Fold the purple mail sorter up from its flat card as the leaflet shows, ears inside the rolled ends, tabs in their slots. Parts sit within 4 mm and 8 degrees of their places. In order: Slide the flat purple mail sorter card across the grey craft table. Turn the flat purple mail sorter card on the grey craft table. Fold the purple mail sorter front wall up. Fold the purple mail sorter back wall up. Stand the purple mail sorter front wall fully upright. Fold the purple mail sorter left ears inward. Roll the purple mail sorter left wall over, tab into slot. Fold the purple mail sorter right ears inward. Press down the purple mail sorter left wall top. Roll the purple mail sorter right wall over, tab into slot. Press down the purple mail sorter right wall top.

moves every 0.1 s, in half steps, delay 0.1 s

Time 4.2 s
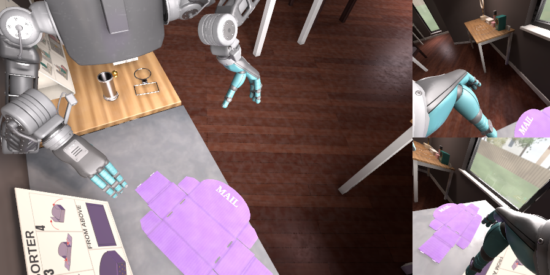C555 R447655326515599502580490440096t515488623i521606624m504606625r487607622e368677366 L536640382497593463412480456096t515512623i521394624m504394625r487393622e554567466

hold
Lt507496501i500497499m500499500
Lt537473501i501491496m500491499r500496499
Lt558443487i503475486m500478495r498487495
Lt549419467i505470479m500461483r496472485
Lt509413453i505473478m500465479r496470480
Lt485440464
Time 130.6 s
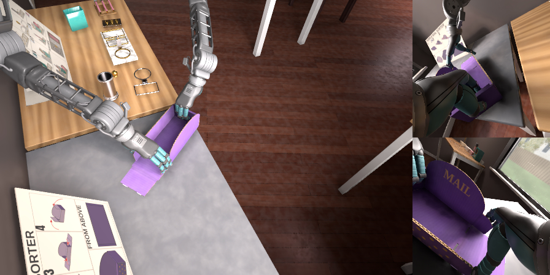C555 R465702366505600499592495462096t514473614i521621614m504610624r487609621e361626407 L492704423500600501554499584003t516459622i520441625m504441623r487442620e497623524

Rt501506503i500497502m500498500r500502499
Rt501518508i500490505m500497500 Li500516494r501504499
Rt502530510i500484506m500495500
Rt502530508i500485505m500492501
R499502502t501522504i500484505m500489502r500498501
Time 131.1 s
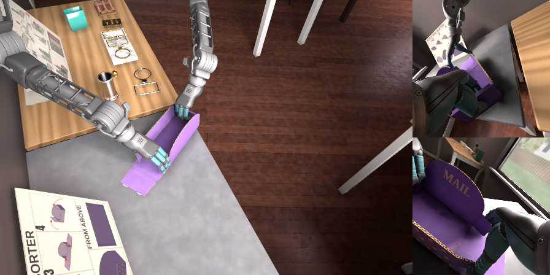C555 R466702366505600499592495462096t515493623i521610619m504603625r487610620e362626407 L492704423500600501554499584003t516460622i522441625m504441623r488442621e497623524

Rt499518501i500483505m500490501r500493502
Rt499514500i500483505
Rt500518500i500477505m500480497r500487501
Rt501517498i500480502m500481498r500479500
Rt502510498i501486500m500485499r500477500
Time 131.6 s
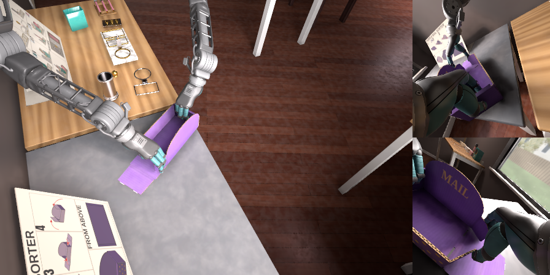C555 R466702366505600499592495462050t514519625i520587626m504582625r487598622e362626407 L492704423500600501554499584004t516460622i522442625m504441623r488441621e497623524

R499500504500504500500t501502498i501492498m500490500r500478499 Lt501474487i498514495m500506497r500506498
R496500505500512500500t500478501i501510499m500515501r500505500
R493500508500516500500t499468501i501523499m500523502r500520500
R494500504498512499500i501525498m500523501r500519500
Ri500512499m500514499r500511499
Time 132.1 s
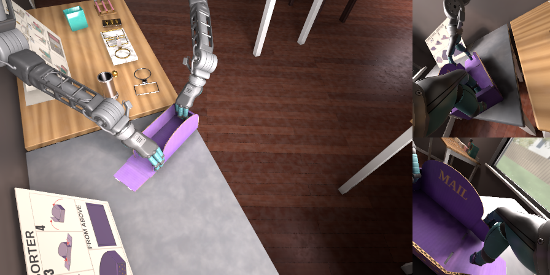C555 R465702367505600498588495454083t515498625i521600625m504593626r487595622e362627413 L492704423500600501554499584004t515460623i521442625m504441623r487441621e497623524

R501498498i500500501m500506499
R500500500i500496501r500503500 L500500500500500500500
Ri500496501 Lt503473487r501507497
hold
hold
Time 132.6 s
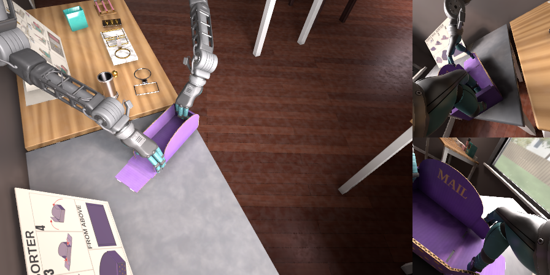C555 R465702367505600498588494453090t515494624i521600625m504599625r487600622e362627413 L492704423500600501554499584004t515460623i521442625m504441623r487441621e498623524

hold
R499498502500506500500
R497498503500512500500
hold
R500500500500504500500
hold
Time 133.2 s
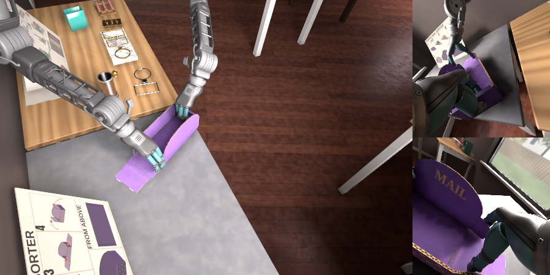C555 R464702368505600497586494449090t515494624i521599625m504599625r487600622e362628416 L492704423500600501554499584004t515460623i521442625m504441623r487441621e498623524

hold
R497466501501502503500t500495499i500505499m500506500r500505500 L500502500
R496436500502504505500t500486495i500517493m500517495r500517494 L500504500
R496448500500506504500t500485494i500517492m500516494 L500506500
R497480503501506503500t499487494i500510494
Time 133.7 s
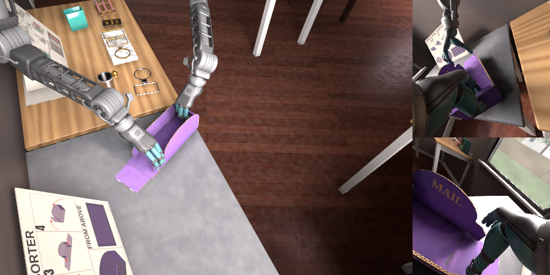C555 R464693367503600498584497446096t515486622i521610622m504610623r487611619e361628417 L492704423500600501554499584004t515460623i521442625m504441623r487441621e498623524

R495496507502506501500t500494497i500503498 L500506500
R494496504502508501500t500498499
R495498502501508503500
R497498503501506503500
R497500503501506503500
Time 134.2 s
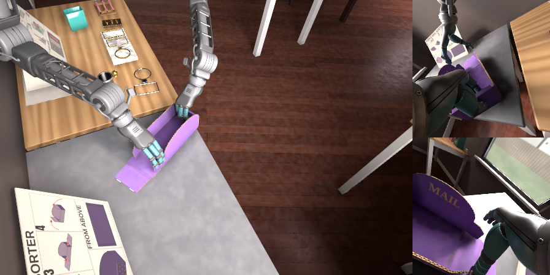C555 R462692369501600499580499440096t515477618i521616618m504616619r487617616e361629421 L492704423500600501554499584004t515460623i521442625m504441623r487441621e498624524

R496504505502508501500
R496506505502508501500
R495508502499508502500
R497520501 Lt504473487i500513495r501507496
R500534500
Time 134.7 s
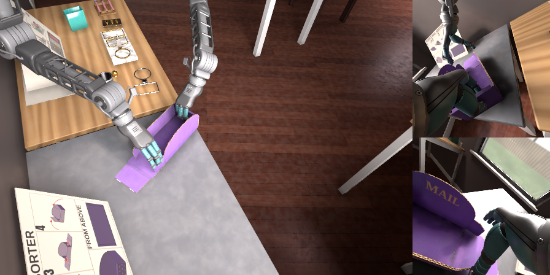C555 R462693370500600500576500435096t515477618i521616618m504616619r487617616e362629424 L492704423500600501554499584004t515460623i521442625m504441623r488441621e498624524

R500542500e503500486
R500540500e499498474
R498524499e499498480 Lr501506497
R498508499
hold
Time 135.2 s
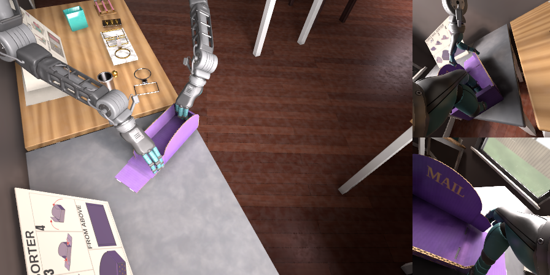C555 R462702370500600500576500435096t515477617i521616618m504616619r487617616e363629421 L492704423500600501554499584004t516460623i522442625m504441623r488441620e498624524

hold
Rt502497500i500494504m500494505
Rt501505503i500486505m500487503
R500500500t505496499i501486505m499485503
Rt505501501i502489504m500485502
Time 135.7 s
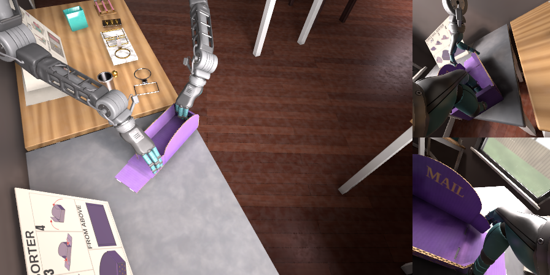C555 R462702370500600500576500435096t516477619i521608622m504607623r487617616e363629421 L492704423500600501554499584004t516460623i522442625m504441623r488441620e498624524

Rt506510504m500487501
Rt501519506m500488501
Rt499523506i500496501m500489501
Rt498522503m500490501
Rt500518501m500490501
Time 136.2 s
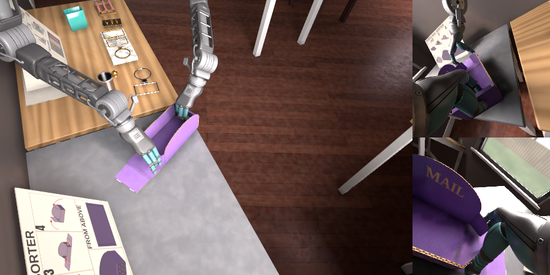C555 R462702370500600500576500435086t517494624i523602624m504589625r487617616e363629420 L492704423500600501554499584004t516460623i522442625m504441623r488441620e498624524

Rt501513499i500496501m500489500
Rt502510499m500489500
hold
hold
hold
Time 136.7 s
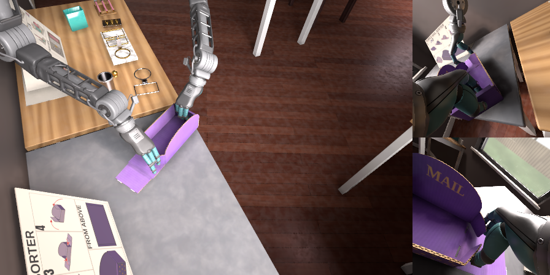C555 R461702370500600500576500436062t517509623i523597625m504576626r487617616e363629421 L492704423500600501554499584004t516460623i522442625m504441623r488441620e498624524

hold
hold
Rt496507502i498491501m500502500r500488505
Rt494511502i498486501m500504500r499486505
Rt494515501i498485501m500505500r499485504
